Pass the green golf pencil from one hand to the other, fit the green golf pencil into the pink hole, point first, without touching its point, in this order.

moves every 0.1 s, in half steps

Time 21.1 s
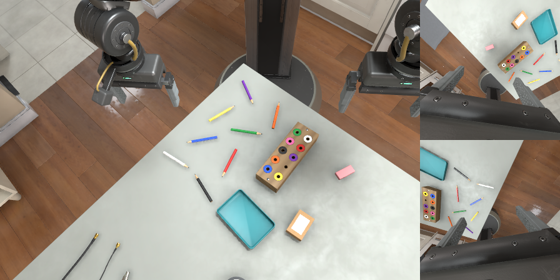C564 R452641342500600500401500514110e429562401 L562633324500600500401500514110e597559376

L500500500500500500460
L496502501500502500460
L493508504500508500460
L482518510499516502460
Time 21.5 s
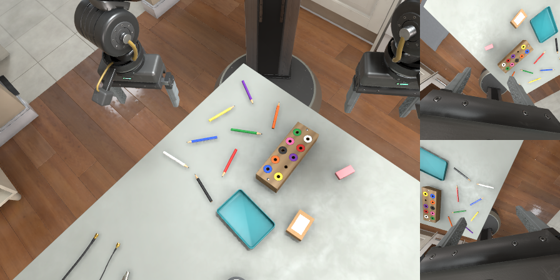C564 R451641342500600500401500514110e429562401 L560634324500600500402500519074e597559376

L469530514497526505460
L461536516495532506465
L457538517495534506500
L456540520497536505500
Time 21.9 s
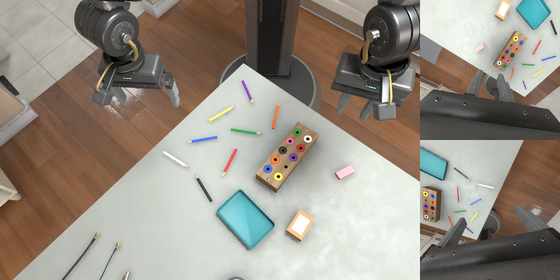C564 R452641342500600500401500514110e429562401 L552642328496600498409497541032e599562374

L454542522497536505500
L452540521496536507500
L450540521496536507500e491514490
L453540523495536506500
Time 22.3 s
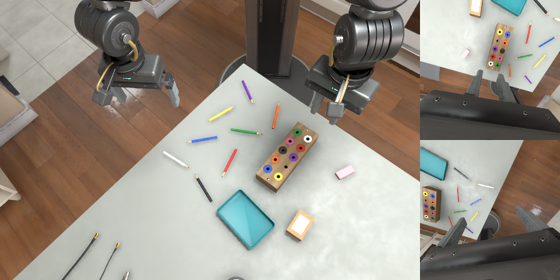C564 R452641342500600500401500514110e429562401 L542651333491600497423495564032e598565372

L454540522497534505500
L453540523497534505500
L452540521496536507500
L453540523496536507500
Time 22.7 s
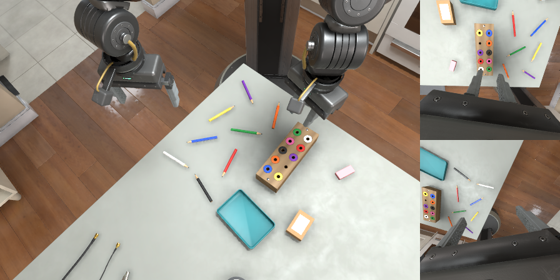C564 R451641342500600500401500514110e429562401 L531660337486599497443494582032e594570369

L456540522495536506500
L458538519497534505500
L456540520497536505500e472518492
L460540518495536506500
